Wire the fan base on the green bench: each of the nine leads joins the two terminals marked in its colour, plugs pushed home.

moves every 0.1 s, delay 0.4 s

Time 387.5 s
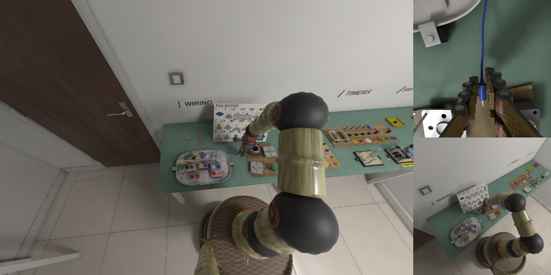C556 R563719363499600500509500600011e556560307

R463450495501499512500
R455456495501499516500
R448465494501499519500e496493481
R443472494501499522500e496498486
R441477493501499523500
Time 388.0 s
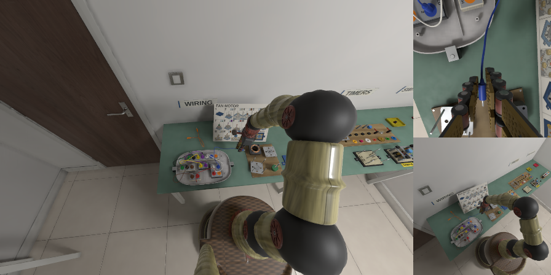C556 R553697362490600501509500600011e553548293

R441479494502500523500
R444485494502500524500
R451494494502499525500
R464511498502499525500
R477526501502500525500
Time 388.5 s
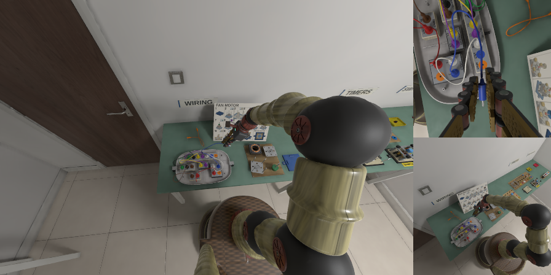C556 R527679360460592503508500600011e550542282

R489536503502500523500
R496539503502500520500
R499541502501500516500
R501542502501501512500
R503538502501501507500
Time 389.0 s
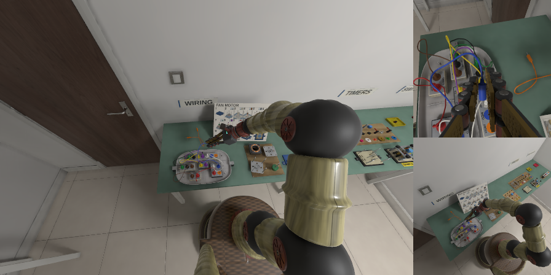C556 R504680359427568505507500600011e551551291

R505533501
R505524500
R503515500
R502507499
hold
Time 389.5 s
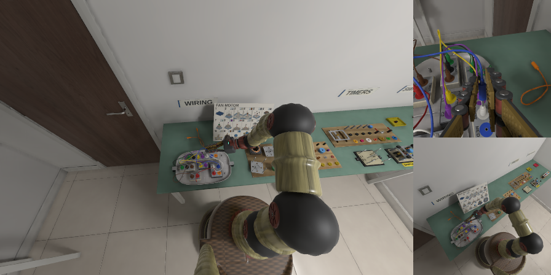C556 R503701360412547506507501600011e558573311

hold
hold
hold
R506505500
R512511501
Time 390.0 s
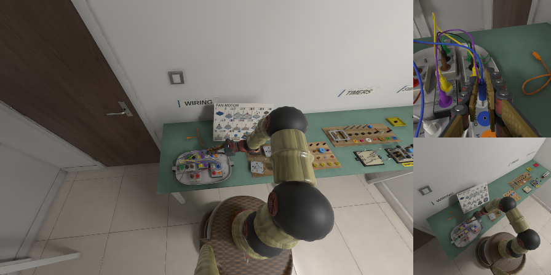C556 R504709360412547506507500600011e559579316

R509512501
R502509500
R497506499
R497504498
R498504498
R499503499
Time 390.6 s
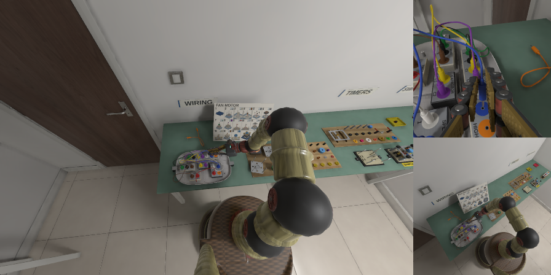C556 R507712361412547506507500600011e561582318

R501502499
R503499499
R506498498
R508498498
R510498499
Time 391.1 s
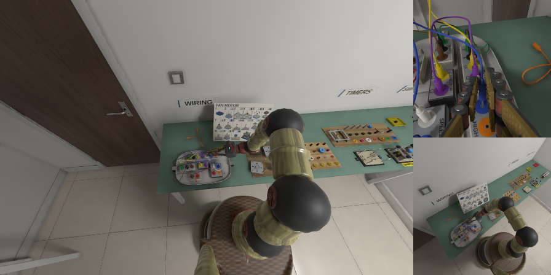C556 R506715361412547506507500600011e561585319

R510499499
hold
R504500499
hold
hold
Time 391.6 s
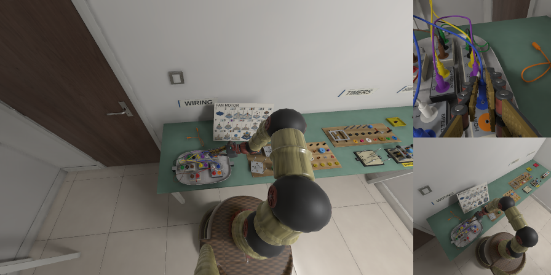C556 R509715360412546506507500600012e563584319

hold
R501500499500500499494
R500500499500500499494
R500500499500500499494
Re498505497
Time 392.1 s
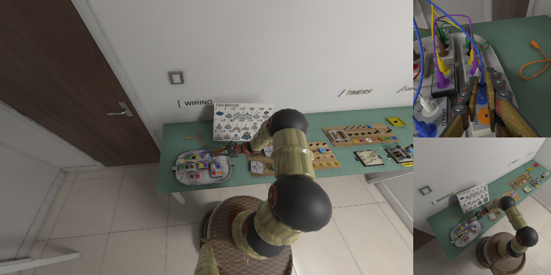C556 R511715361412546506507500600011e564584319

hold
hold
hold
hold
hold
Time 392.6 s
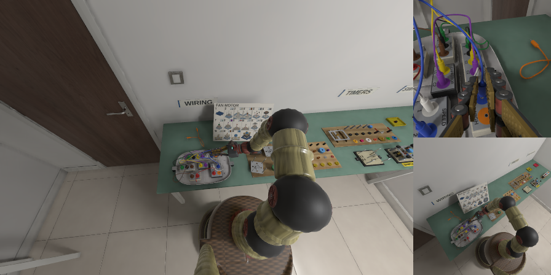C556 R510715361412547506507501600011e563584318

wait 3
R500501499
R500505499
R500509499
R500511500
R499511500
R499510500
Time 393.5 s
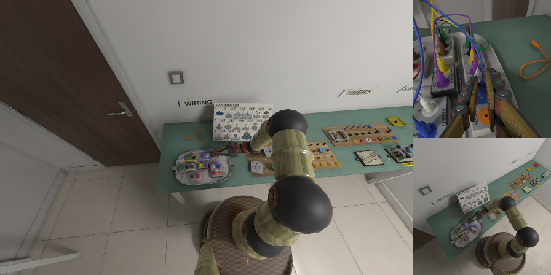C556 R510715361412547506507500600011e563585318

hold
hold
R499504500
R499502500
R499499500
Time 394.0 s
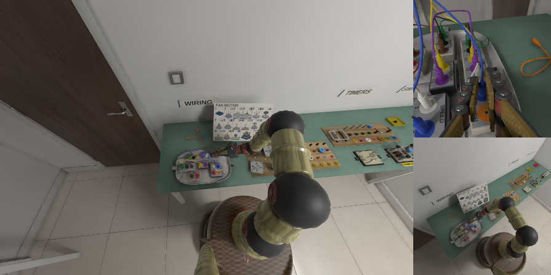C556 R510717362411546506507501600011e564588321

R499497500
R499497501501500499500
hold
hold
R500498501501500500510
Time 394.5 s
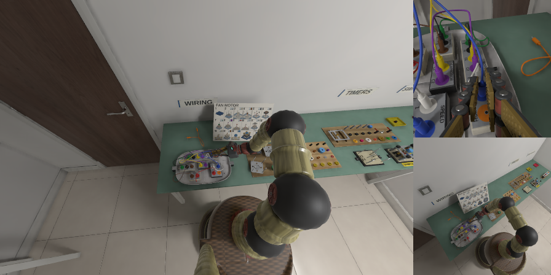C556 R510717361412547506507501600011e564587320

R500499501
hold
hold
hold
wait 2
R500497498
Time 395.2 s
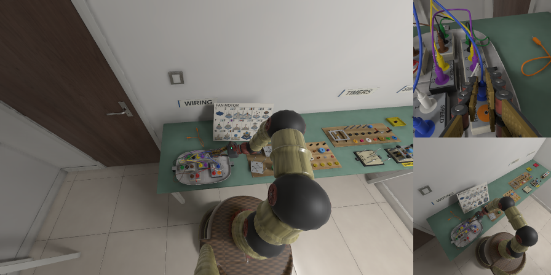C556 R510717361412547505506500600014e563587320

R500490498
R500481499
R501470499e497480487
R502463499500497499500e494476483
R505457499500489494500
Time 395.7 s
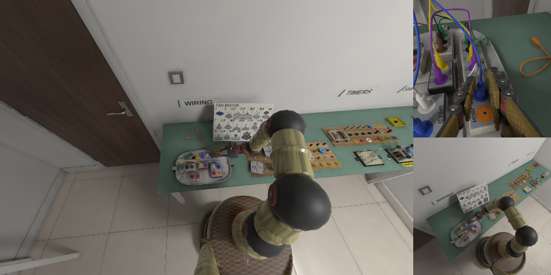C556 R510717361412547506507500600021e563586319

R507454501500479489500
R505453508501472485500
R501457515503469484500
R494468520504472486500
R489478524504476488500
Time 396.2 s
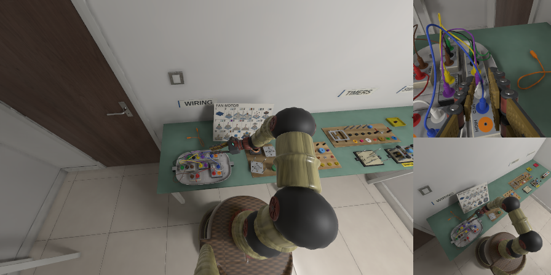C556 R511703361414550501501500600021e561575312

R485485528505477489500
R482487534507476489500
R478490540510472489500
R474492546512469488500
R472495549514467489500
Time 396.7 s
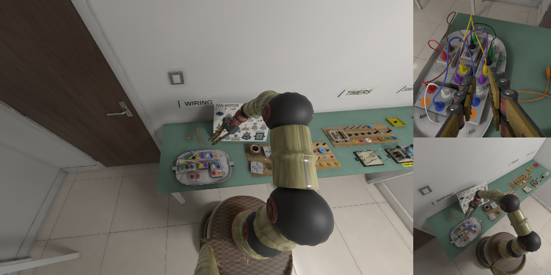C556 R510685369437571468455500589021e551564313

R472497549516466491500
R474498549518466493500
R476499549519466495500
R477502548520467497500
R477505547519467499500
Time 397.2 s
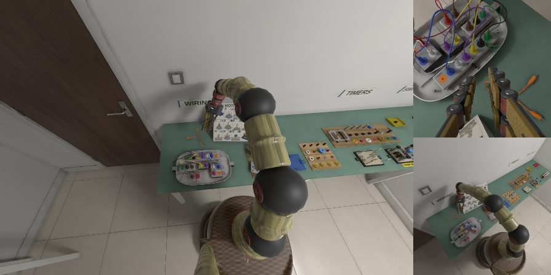C556 R499680391473587458416500555021e534572326

R480506543518470501500
R484508537515474502500
R488509528512480503500
R492509520509485503500
R497510511506492502500
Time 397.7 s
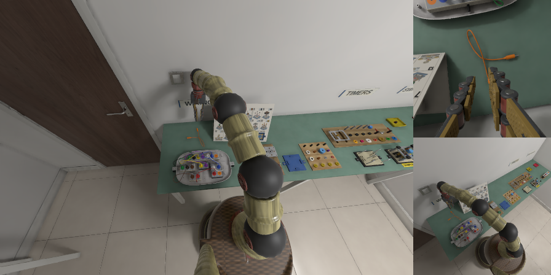C556 R485682416501598481400500497021e519583333

R500511503503497501500
R502507499
hold
R502498498
hold
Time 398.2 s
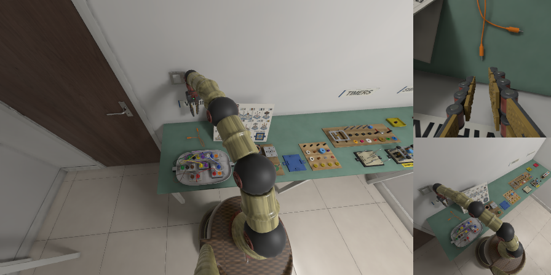C556 R479687430501600499407500464021e516588335

hold
hold
hold
R502498498
hold
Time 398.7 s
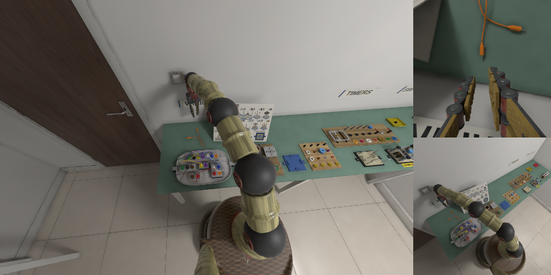C556 R479689430500600500407500464021e516588335

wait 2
R502504496
R503513494
R504526490500501500500
R504536488500502501500
R505546484500502501500
R506549484501502500500
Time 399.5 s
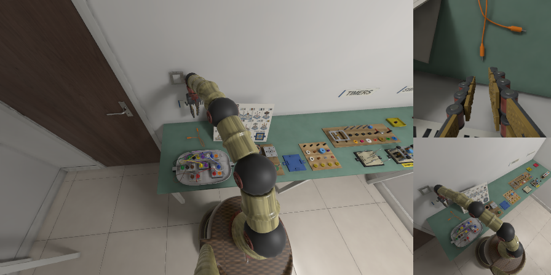C556 R479691429500600500407500464021e516588335

R506546485501502500500
R505540488
R503532492500501500500
R502526496
R501518499
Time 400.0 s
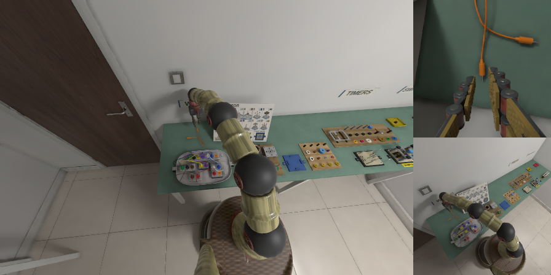C556 R481713423500600500406500467021e516593335

R501511499
R501504498
hold
hold
hold
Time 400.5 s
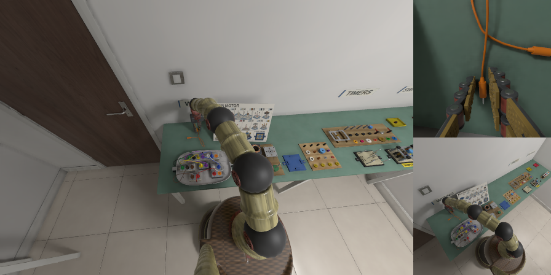C556 R482728420500600500405500468021e515601337

R501498499500500500489
hold
Re501511500
R501498499
hold
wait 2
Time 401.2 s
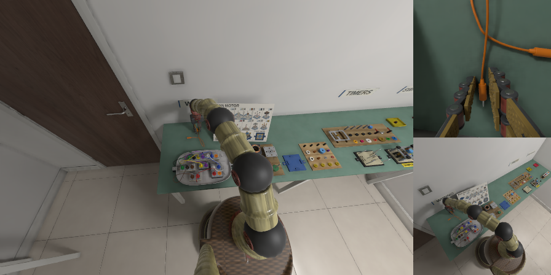C556 R482729420500600500405500468021e515602337

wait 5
R501497499
R501492499
R501486499
R501478499
R501475498
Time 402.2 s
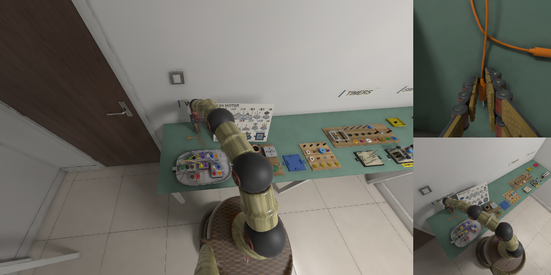C556 R482729420500600500405500468011e515602337

R501478499
R501486499
R501493499
hold
hold
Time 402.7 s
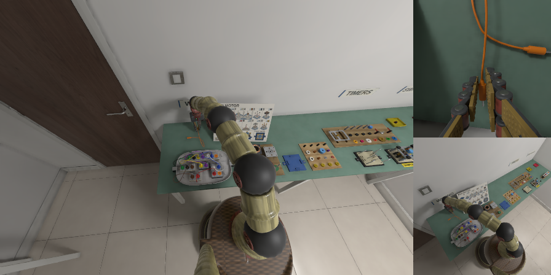C556 R482722420500600500405500468011e515598335

R501489498
R501477498
R499457498
R497442497e501480491
R488429495500502501500e498475488
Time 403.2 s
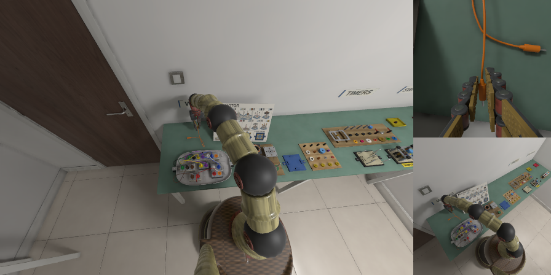C556 R482719421500600500405500468011e516596335

R481425491500505500500e495476487
R477422491500511500500
R479424490499517500500
R482424490499524500500
R486424489499530500500
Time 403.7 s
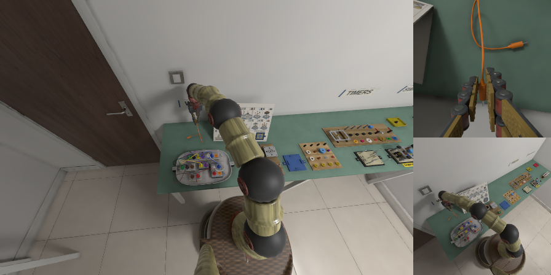C556 R480696420500600500405500469011e517583329

R497425487499533501500
R508428485499534501500
R525442482499535500500
R537460480499535500500
R543480479499535500500
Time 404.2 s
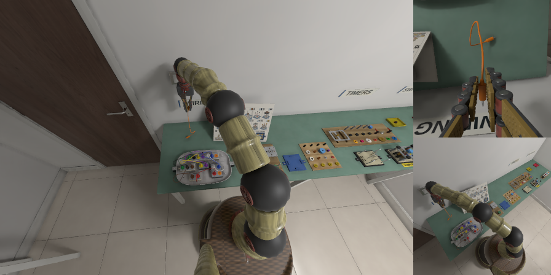C556 R470658415500600501400500503011e515569320

R545491477500535500500
R549499473499535500500
R555498470499534500500
R563498467499534500500
R569497466500534500500
